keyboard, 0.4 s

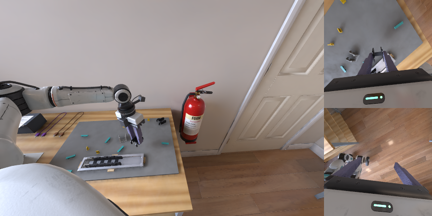R 463 264 -53, 0 100 0, 85 0 -52, 128. L -128 479 370, 10 99 -6, 84 -11 -53, 39. Base. Head 31 37. Camera 558, 0 60 80, 100 0 0

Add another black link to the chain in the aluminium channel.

L> a36 s48 k3 e33 l2 x10
